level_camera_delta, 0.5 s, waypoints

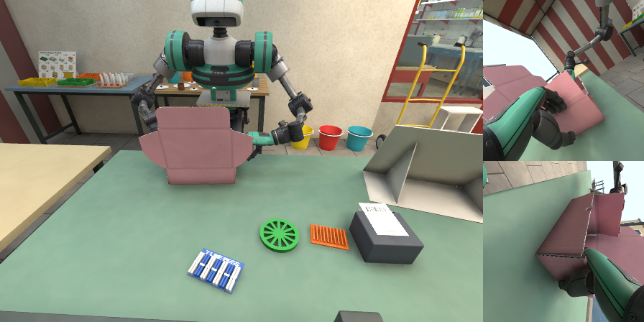R -271 497 731, -8 79 -60, 100 4 -8, 4, tips 10 41 124, 21 59 124, 4 61 124, -12 62 121, -27 64 109. L 6 440 758, -57 82 -2, 82 57 3, 46, tips 14 -13 124, 21 -74 125, 4 -75 124, -12 -80 121, -27 -83 109. Base. Camera 1297, 0 53 85, 100 -1 0

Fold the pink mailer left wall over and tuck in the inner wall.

R501513501501499500496t508526489i499492498m500497499r500498499l500500500 L480515499502500477514t500500500i500485501m499487503r499498501l500500500 B500500500
